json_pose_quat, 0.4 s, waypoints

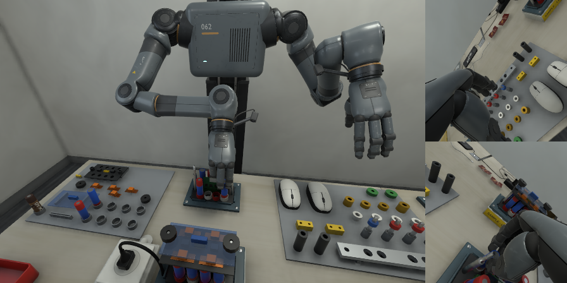R 494 22 824, 3 -2 -100, 100 0 3, 10, tips 16 32 123, 25 59 125, 6 59 124, -14 43 56. L 438 346 946, -13 27 -96, -98 11 16, 96, tips 17 13 122, 29 -106 123, 6 -107 125, -18 -107 121. Base. Camera 885 37 1190, -85 -10 -52, -11 99 -2
{"right": {"position": [0.494, 0.022, 0.824], "rotation": [0.017, 0.707, 0.707, 0.006], "gripper": 0.010, "thumb": [0.016, 0.032, 0.123], "index": [0.025, 0.059, 0.125], "middle": [0.006, 0.059, 0.124], "ring": [-0.014, 0.043, 0.056]}, "left": {"position": [0.438, 0.346, 0.946], "rotation": [0.041, -0.653, 0.742, 0.143], "gripper": 0.096, "thumb": [0.017, 0.013, 0.122], "index": [0.029, -0.106, 0.123], "middle": [0.006, -0.107, 0.125], "ring": [-0.018, -0.107, 0.121]}, "base": [0.000, 0.000, 0.000]}

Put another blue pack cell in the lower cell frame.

{"right": {"position": [0.494, 0.022, 0.820], "rotation": [0.013, 0.707, 0.707, 0.007], "gripper": 0.000, "thumb": [0.018, 0.043, 0.120], "index": [0.024, 0.051, 0.122], "middle": [0.006, 0.055, 0.123], "ring": [-0.013, 0.041, 0.058]}}
